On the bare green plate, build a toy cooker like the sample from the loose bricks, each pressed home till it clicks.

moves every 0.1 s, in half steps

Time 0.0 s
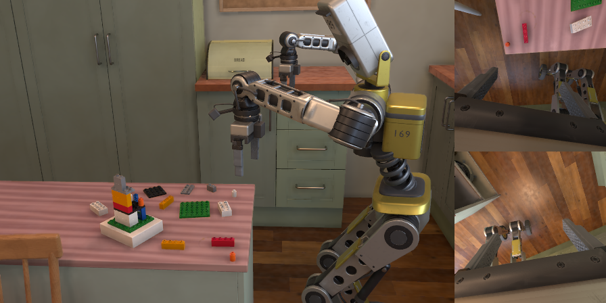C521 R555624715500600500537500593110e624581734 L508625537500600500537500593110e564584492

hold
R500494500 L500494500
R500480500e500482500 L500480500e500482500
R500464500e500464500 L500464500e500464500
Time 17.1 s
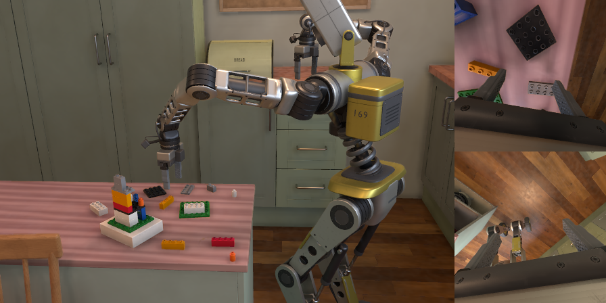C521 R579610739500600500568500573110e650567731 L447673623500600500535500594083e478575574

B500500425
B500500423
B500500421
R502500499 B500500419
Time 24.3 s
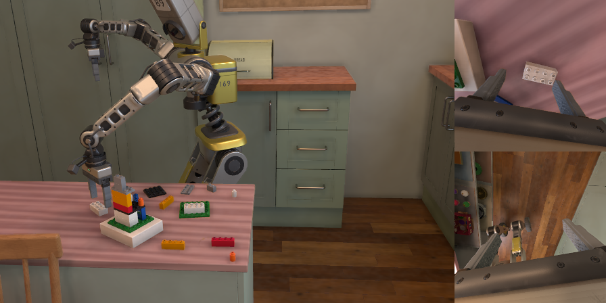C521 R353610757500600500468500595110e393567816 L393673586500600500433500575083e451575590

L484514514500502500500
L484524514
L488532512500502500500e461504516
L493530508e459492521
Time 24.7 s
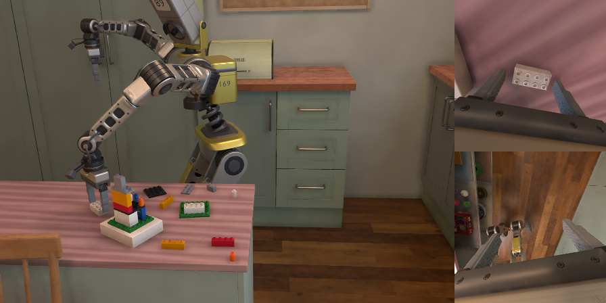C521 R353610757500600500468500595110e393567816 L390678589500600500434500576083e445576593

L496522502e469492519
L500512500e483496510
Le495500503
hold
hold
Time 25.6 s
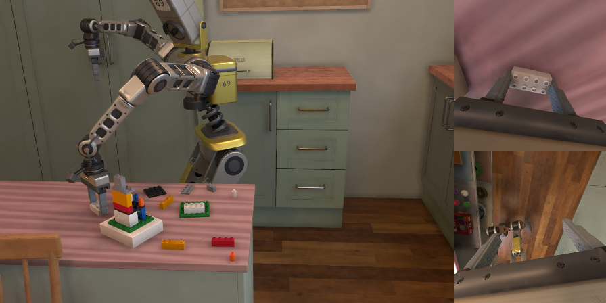C521 R353610757500600500468500595110e393567816 L390681589500600500435500576062e440575595

L500496500500500500490
L500482500501498502490
L506466499501494502500
L534448498500486500500
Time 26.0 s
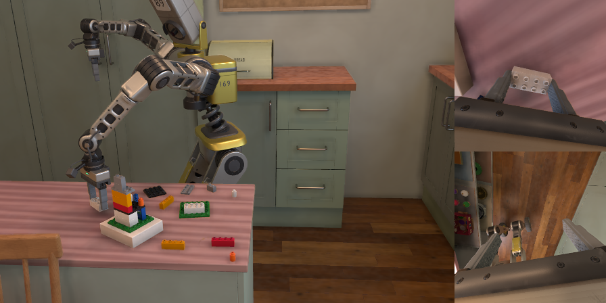C521 R353610757500600500468500595110e393567816 L391676589499600500432499573062e443573595

L561438494499478498500e563442493
L584448492500472500500e578444493
L600468492502468499500e587456493
L606484491501466497500
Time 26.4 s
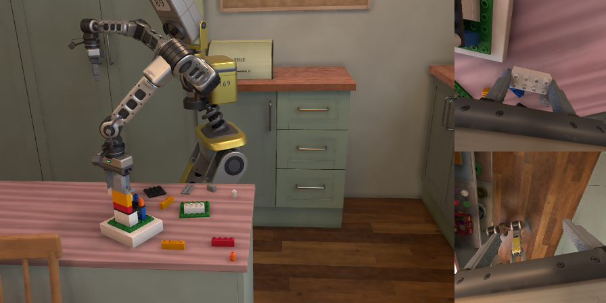C521 R353610757500600500468500595110e393567816 L411666587499600500417499556062e460561593

L606492491499464498500
L605494494499464498500
L605496494501464497500e565466516
L606496491501462497500e555462523
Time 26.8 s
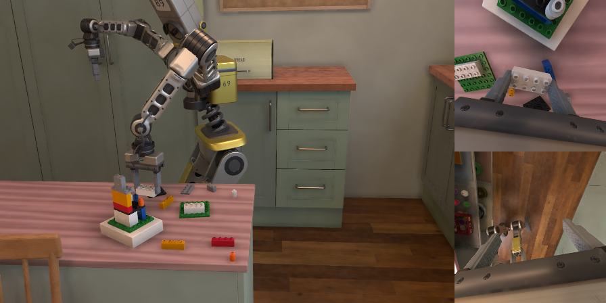C521 R353610757500600500468500595110e393567816 L434665586500600500405499532062e477555595

L605494489499462498500e550462528
L608496490499464498500e548466528
L608504490500468500500e543474526
L601518491500472500500e532490516
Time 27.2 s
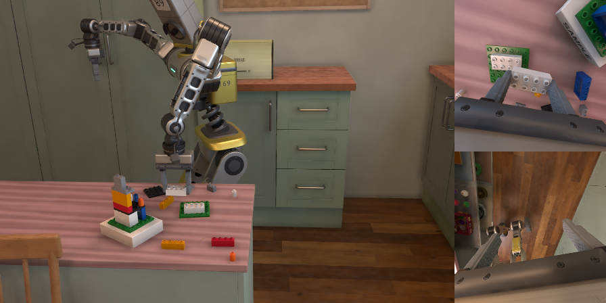C521 R353610757500600500468500595110e393567816 L457665584499600500400499506062e488548601

L589532492499474498500e521504502
L556540496499482498500e501516488
L523538498499492498500e485520483
L506522499e487514486
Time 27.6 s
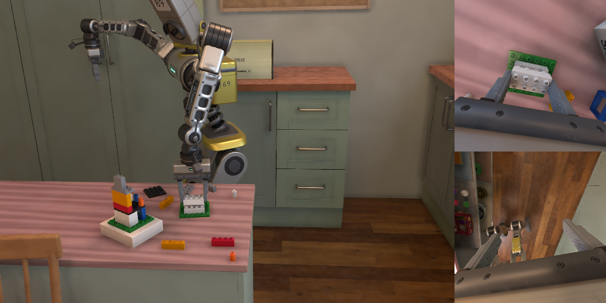C521 R353610757500600500468500595110e393567816 L467673583500600500400500494062e489550599

Le496504495
hold
L500500500
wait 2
L499502498
hold
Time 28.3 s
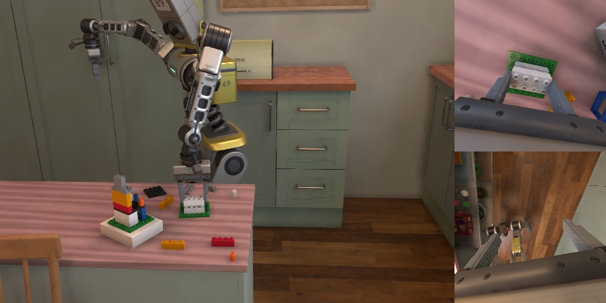C521 R353610757500600500468500595110e393567816 L467673583500600500400500495062e489551598

hold
hold
L500504500
L500508500
L500514500
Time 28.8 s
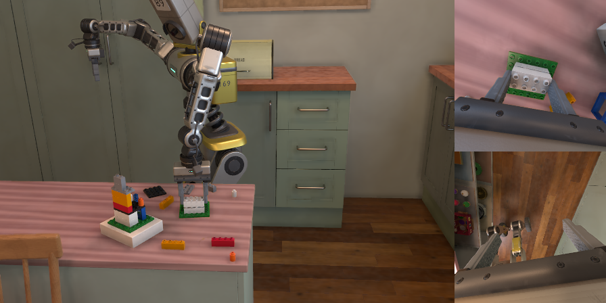C521 R353610757500600500468500595110e393567816 L467674583500600500400500495062e489552598

L500520500
L500528500
L500532500503500501500
L500532500
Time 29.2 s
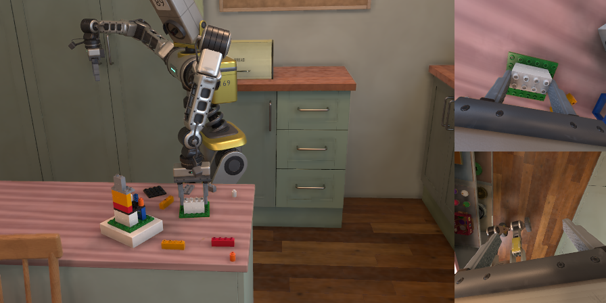C521 R353610758500600500468500595110e393567816 L467675583500600500400500495062e488553597

hold
hold
L500518500
L500504500
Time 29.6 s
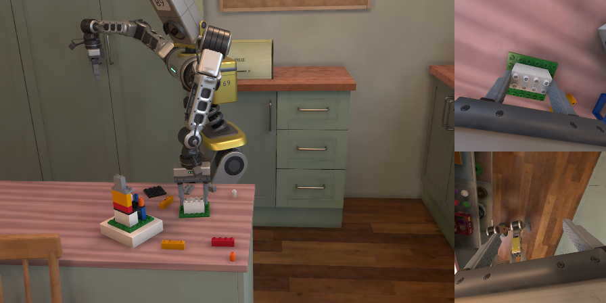C521 R353610758500600500468500595110e393567816 L467675583500600500400500495062e489553597

L500502500
L500502500500500500510
L500502500500500500509
hold
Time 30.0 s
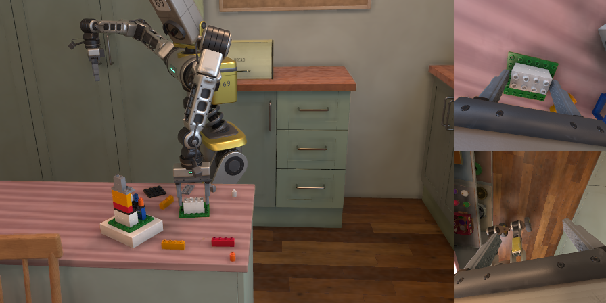C521 R353610757500600500468500595110e393567816 L467675583500600500400500495071e488553597

hold
L501496502
L501484502
L500468500500502500500
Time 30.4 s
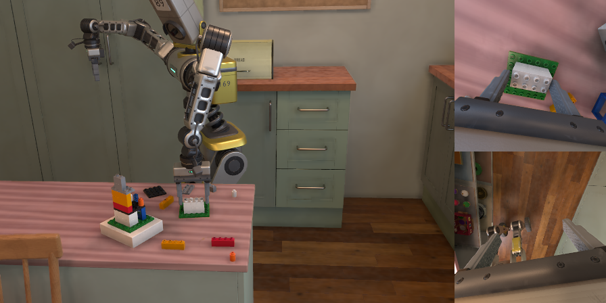C521 R353610757500600500468500595110e393567816 L467674583500600500400500494071e489551598

L494458501500512500500
L486454502500522500503e521474526
L469462505500528500500e510482517
L459472508500534500500e501492506
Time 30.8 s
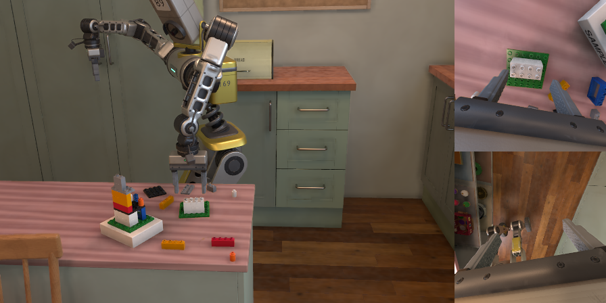C521 R353610757500600500468500595110e393567816 L465665583500600500400500506074e493546603

L455484507500536500500e495502498
L453492508500536500504e491508491
L456498509502536499500e491512486
L458500508500536500500
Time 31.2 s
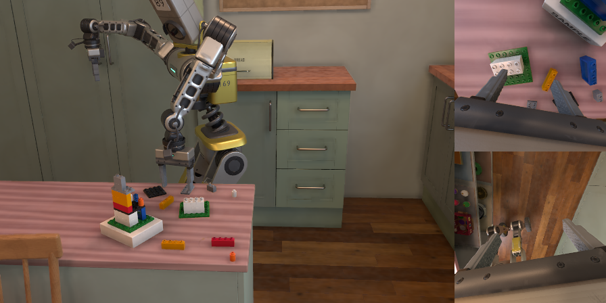C521 R353610757500600500468500595110e393567816 L454662585500600500407500536078e491547602

L458500508501536502500
L458500508501536502504
L459502508500534500500
L459502508500534500500
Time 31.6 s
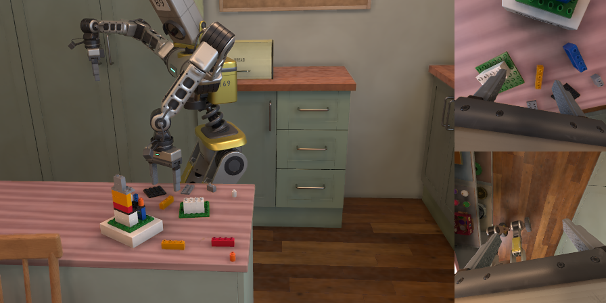C521 R353610757500600500468500595110e393567816 L444662587500600500420500560082e490552598

L459500508500536500500
L459500508500536500500
L457502507500536500500e482520484
L455502507500536500500
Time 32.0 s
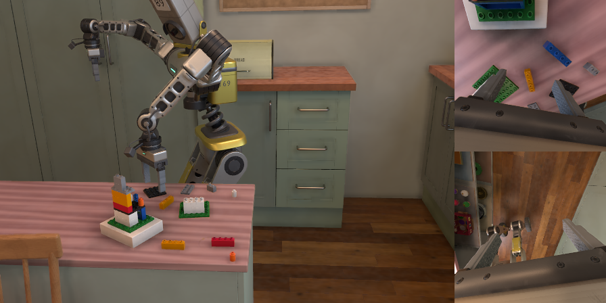C521 R353610757500600500468500595110e393567816 L435662589500600500440500580082e486556594

L456504509500534500500
L454506510501534502500
L451512509501534502500
L451520509500534500500
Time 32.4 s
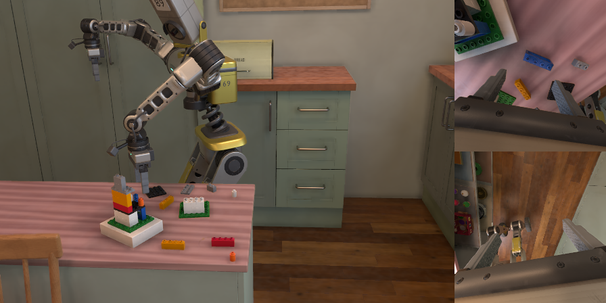C521 R353610757500600500468500595110e393567816 L425663591500600500464500593082e481563590

L468524506500524500500
L484524503500512500500
L494516501501506502500
hold
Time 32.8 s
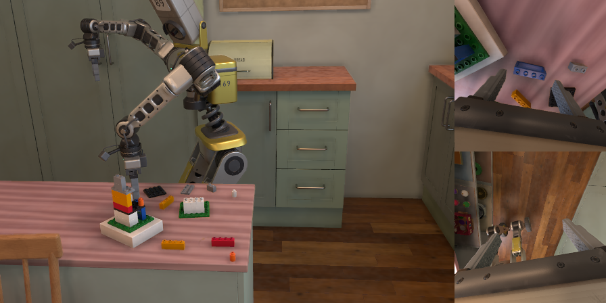C521 R353610757500600500468500595110e393567816 L420668592501600500476500597082e475567589

hold
hold
L500510500e489498501
L500524500
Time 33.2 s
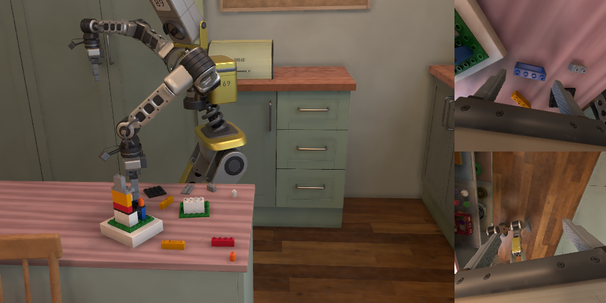C521 R353610757500600500468500595110e393567816 L420669592500600501476499597082e474567589

L499538498
L500546500
L500540500
L500526500498500501500
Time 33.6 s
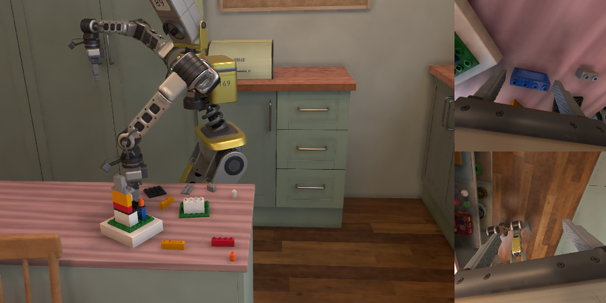C521 R353610757500600500468500595110e393567816 L420678592500600501476500597082e469571588

L500510500
hold
L500500500
hold
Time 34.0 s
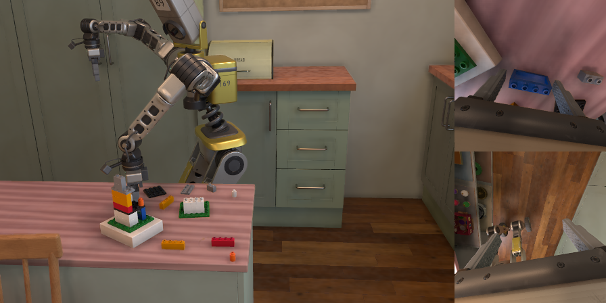C521 R353610757500600500468500595110e393567816 L420679592500600500476500597082e469571587

L500500500500500500460
L500500500500500500460
L500500500500500500460
L500500500500500500490
L500496500500500500490
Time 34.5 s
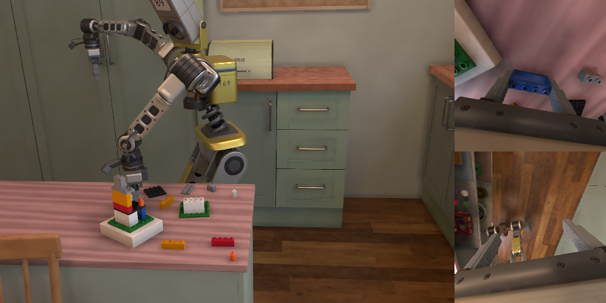C521 R353610757500600500468500595110e393567816 L420679592500600500476500597063e469571587

L500486500500496500490
L503474503500492500500
L515466509500482500500
L527462516500472500500
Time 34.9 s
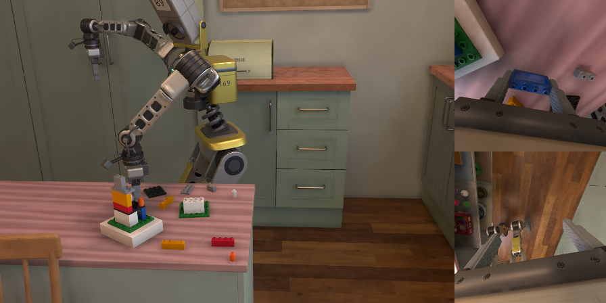C521 R353610757500600500468500595110e393567816 L421674592500600500469500595063e473568588

L536470521502468499500
L540482521502466499500e527472512
L541490518499466498500e519470513
L542494516499466498500e517474514
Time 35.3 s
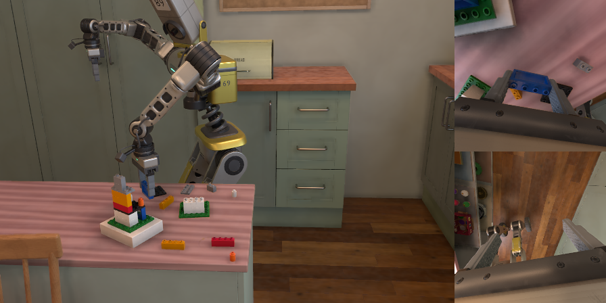C521 R353610757500600500468500595110e393567816 L429670596500600500448500586063e480562591

L542498514500466500500
L540500510500466500500
L541500508500466500500
L542500505500464500500
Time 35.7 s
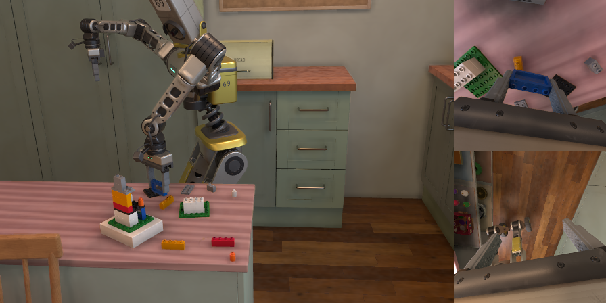C521 R353610757500600500468500595110e393567816 L438669599500600500428500569063e483557594

L541500503501466497500
L539500499501466497500
L540500497500466500500
L541500494498466501500
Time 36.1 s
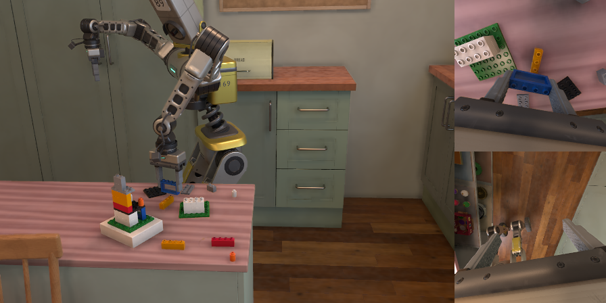C521 R353610757500600500468500595110e393567816 L448669599500600500410500544063e486553597

L543502493500466500500
L543502489500466500500
L544504486500466500500
L545506484499466498500e504488509
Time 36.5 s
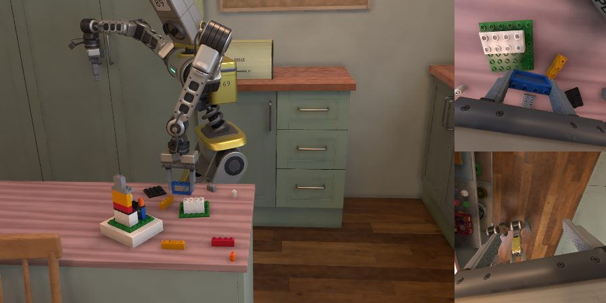C521 R353610757500600500468500595110e393567816 L457669598500600500403500522063e489549600

L545514479499466498500e501496502
L542520476500470500500e502506495
L527526483500480500500
L513526494500488500500
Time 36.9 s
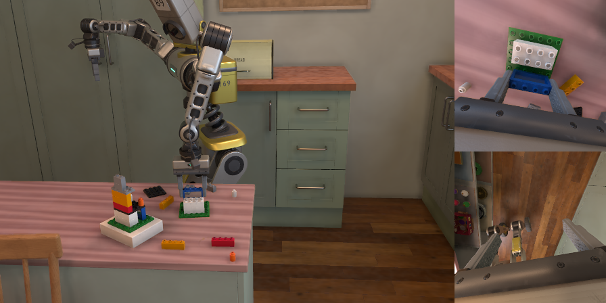C521 R353610757500600500468500595110e393567816 L466674593500600500400500497063e489550599

L504516498
hold
hold
L497500499
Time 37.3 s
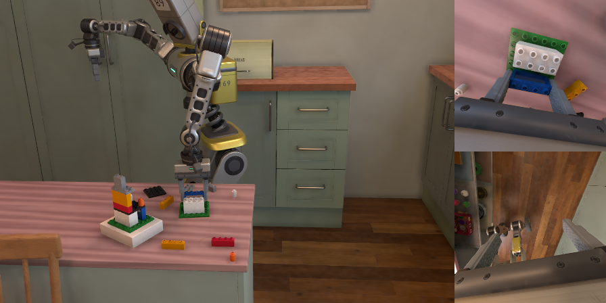C521 R353610757500600500468500595110e393567816 L467676593500600500400500495063e488552597

L497502499
hold
hold
hold
L500506500
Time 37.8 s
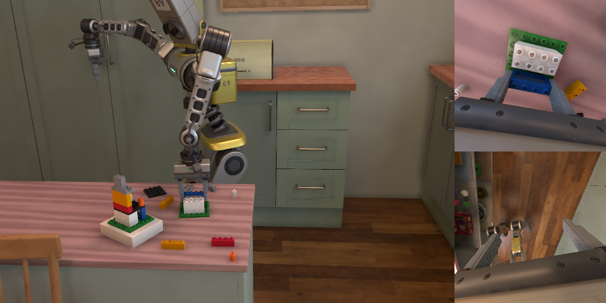C521 R353610757500600500468500595110e393567816 L467676593500600500400500495063e488553597

L500510500
hold
hold
L500516500
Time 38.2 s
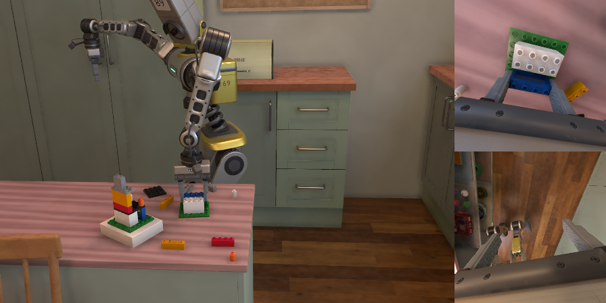C521 R353610757500600500468500595110e393567816 L467677593500600500400500495063e488553597

L500526500
L500522500
hold
hold
hold
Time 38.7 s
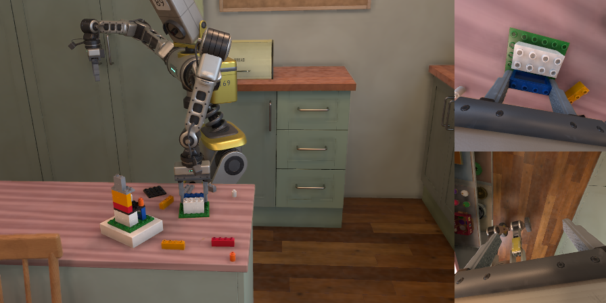C521 R353610758500600500468500595110e393567816 L467678593500600499400500495063e488554596

L500512500
L500504500
L500502500
L500502500500500500510
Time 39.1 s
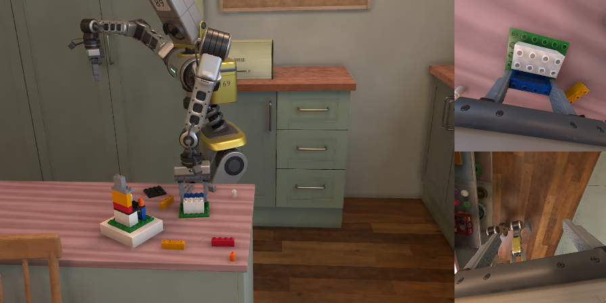C521 R353610757500600500468500595110e393567816 L467678593500600500400500495063e488554596

L500502500500500500509
hold
hold
L500496500
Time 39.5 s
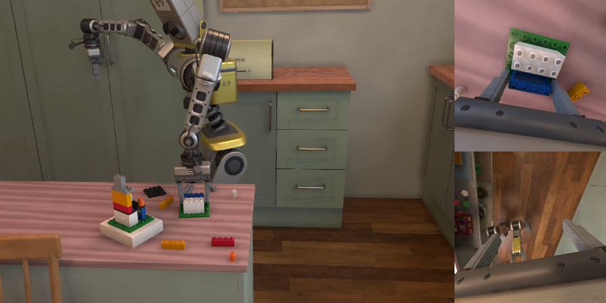C521 R353610757500600500468500595110e393567816 L467678593500600500400500495072e488554596

L500482500
L498464501500502500500
L495440504500512500500
L489426509500522500504
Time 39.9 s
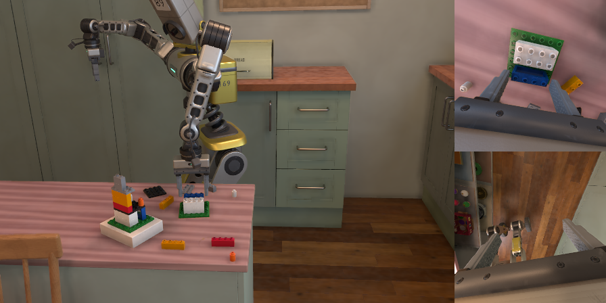C521 R353610757500600500468500595110e393567816 L466670593500600500400500499072e490547601

L476440520500530500500
L461464531502534499505
L456488533502536499500
L456504533500538500500
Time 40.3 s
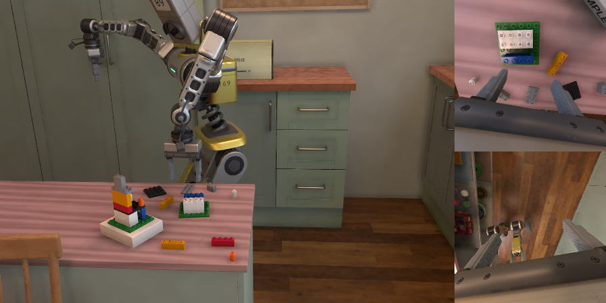C521 R353610757500600500468500595110e393567816 L459661599500600500403500524078e492542606

L456512533500538500500
L458514533501536502504
L460514532501536502500e469520477
L460516532500536500500e467524476
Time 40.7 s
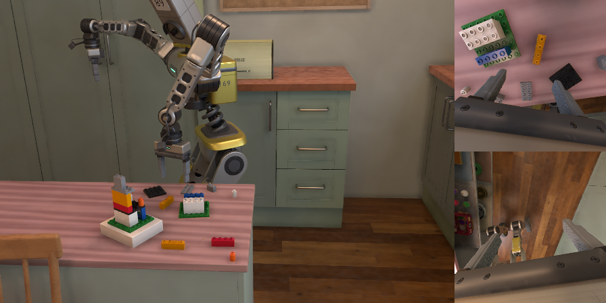C521 R353610757500600500468500595110e393567816 L450663605500600500412500547082e485546601

L460516532500536500500e469530475
L458514533501536502500e470532474
L456516533501538502500e466536474
L456520533500538500500e458540475
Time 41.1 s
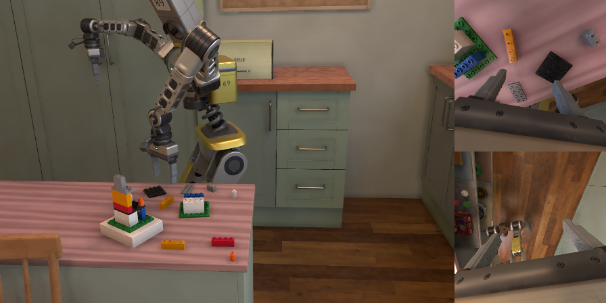C521 R353610757500600500468500595110e393567816 L440667613500600500432500573082e478553595

L454526534500536500500e447544476
L454532534500532500500e436542481
L469534523500524500500
L484532514501514502500
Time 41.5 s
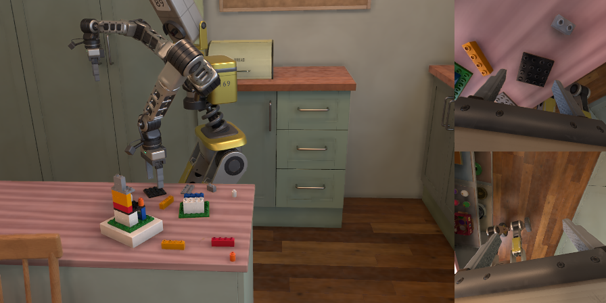C521 R353610757500600500468500595110e393567816 L431674620501600499451501587082e465562591

L494518505501506502500
hold
L500500500
hold
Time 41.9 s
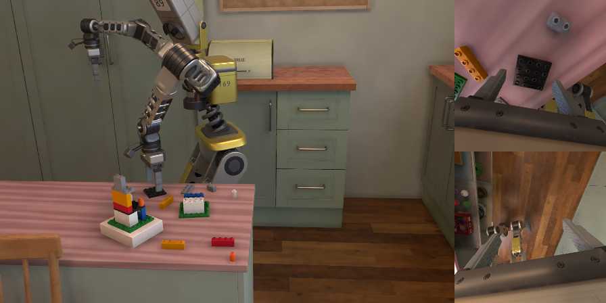C521 R353610757500600500468500595110e393567816 L430676621500600500453500588082e463564591

L500504500
L500514500
L500526500
L501528497
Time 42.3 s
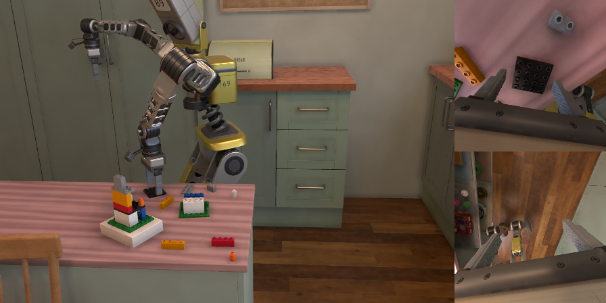C521 R353610757500600500468500595110e393567816 L430680621500600500453500588082e462567590

L502524499
L501514502
L500504500500502500500
hold
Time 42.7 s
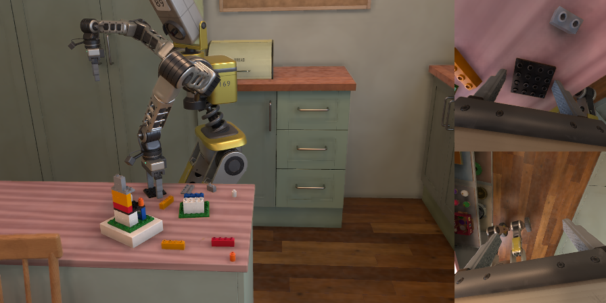C521 R353610757500600500468500595110e393567816 L431683621500600500454500589082e460570589

hold
L500500500500500500460
L500500500500500500460
L500500500500500500460
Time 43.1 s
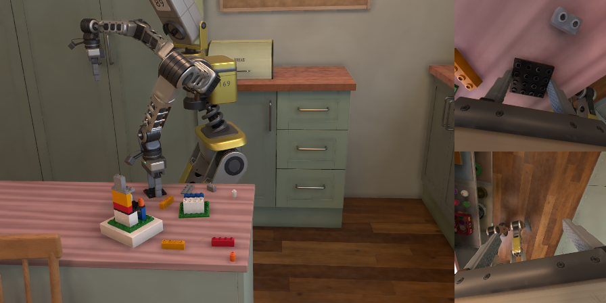C521 R353610757500600500468500595110e393567816 L430682620500600500454500589063e460570589

L500500500500500500490
L500498500500500500490
L502486499500500500490
L509470491500504500500
L529458471500510500500
